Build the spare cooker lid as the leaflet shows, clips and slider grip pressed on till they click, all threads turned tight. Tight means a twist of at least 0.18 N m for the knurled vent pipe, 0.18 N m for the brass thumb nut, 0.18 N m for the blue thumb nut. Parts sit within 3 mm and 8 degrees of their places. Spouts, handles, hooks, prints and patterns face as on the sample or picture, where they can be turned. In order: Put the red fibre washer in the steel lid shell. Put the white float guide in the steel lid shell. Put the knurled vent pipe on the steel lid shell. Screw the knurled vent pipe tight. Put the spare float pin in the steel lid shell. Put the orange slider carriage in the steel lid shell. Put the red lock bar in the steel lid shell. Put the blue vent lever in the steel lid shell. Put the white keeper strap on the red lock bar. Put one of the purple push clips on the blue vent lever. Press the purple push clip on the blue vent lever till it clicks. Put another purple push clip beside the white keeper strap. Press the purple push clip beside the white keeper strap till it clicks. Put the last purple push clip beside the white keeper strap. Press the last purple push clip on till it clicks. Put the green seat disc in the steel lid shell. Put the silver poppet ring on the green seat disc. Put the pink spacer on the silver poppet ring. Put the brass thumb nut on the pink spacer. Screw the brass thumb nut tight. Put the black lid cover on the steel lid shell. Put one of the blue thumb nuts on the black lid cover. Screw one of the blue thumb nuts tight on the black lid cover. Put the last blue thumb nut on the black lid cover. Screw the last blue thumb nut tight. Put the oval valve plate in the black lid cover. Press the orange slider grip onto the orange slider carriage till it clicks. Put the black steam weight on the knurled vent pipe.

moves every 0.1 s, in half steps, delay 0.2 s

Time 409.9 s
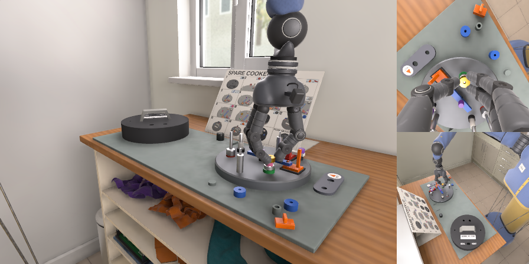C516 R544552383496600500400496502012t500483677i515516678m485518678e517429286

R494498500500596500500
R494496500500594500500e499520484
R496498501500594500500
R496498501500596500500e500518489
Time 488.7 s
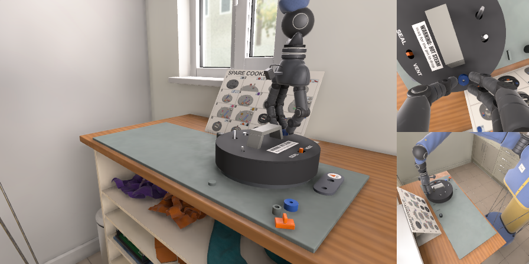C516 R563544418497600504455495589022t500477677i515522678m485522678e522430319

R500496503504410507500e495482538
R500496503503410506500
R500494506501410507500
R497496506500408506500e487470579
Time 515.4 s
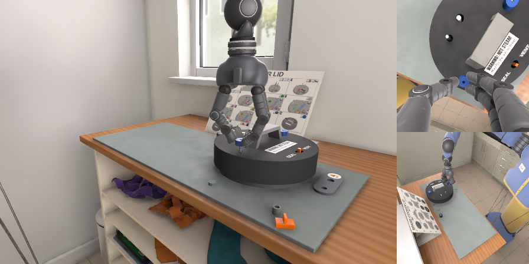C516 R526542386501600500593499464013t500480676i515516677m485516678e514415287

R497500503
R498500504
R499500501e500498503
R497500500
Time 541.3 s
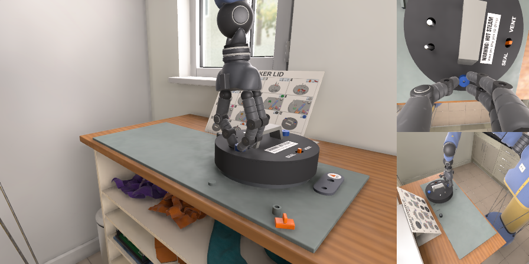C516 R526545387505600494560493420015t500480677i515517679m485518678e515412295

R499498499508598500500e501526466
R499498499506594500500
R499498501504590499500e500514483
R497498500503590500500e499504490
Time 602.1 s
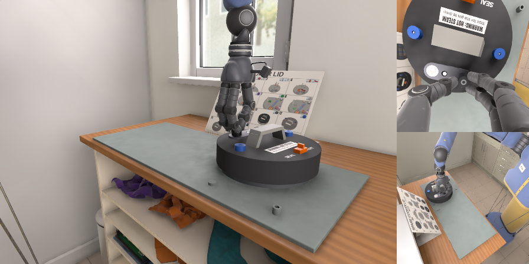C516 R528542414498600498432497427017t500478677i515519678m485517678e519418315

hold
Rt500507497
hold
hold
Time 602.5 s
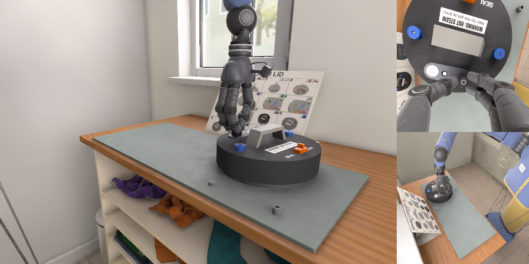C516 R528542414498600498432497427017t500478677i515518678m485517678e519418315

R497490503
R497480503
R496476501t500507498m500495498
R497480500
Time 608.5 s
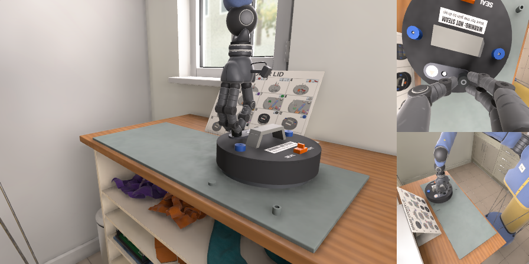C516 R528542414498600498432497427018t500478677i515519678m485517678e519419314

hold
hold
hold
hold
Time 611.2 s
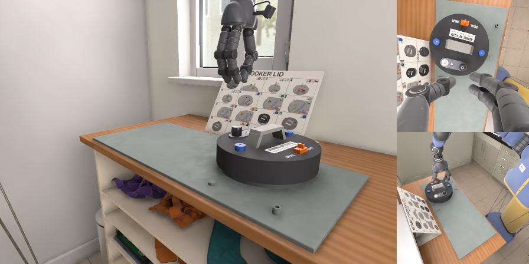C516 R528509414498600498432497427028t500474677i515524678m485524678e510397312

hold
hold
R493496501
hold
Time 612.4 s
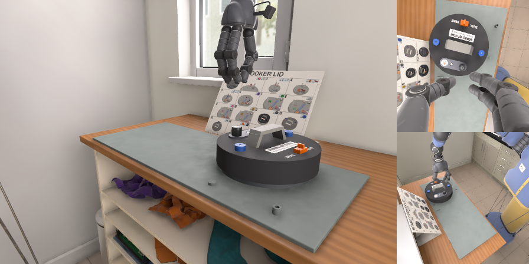C516 R528509414498600498432497427028t500474677i515524678m485524678e510396312

hold
hold
hold
hold
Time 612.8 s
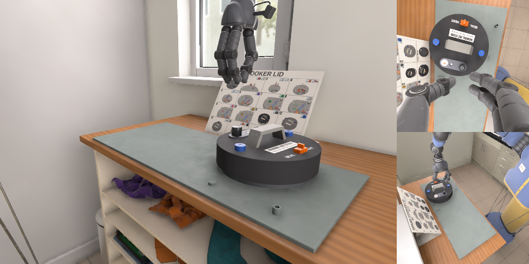C516 R528509414498600498432497427028t500474677i515524678m485524678e510396312

done
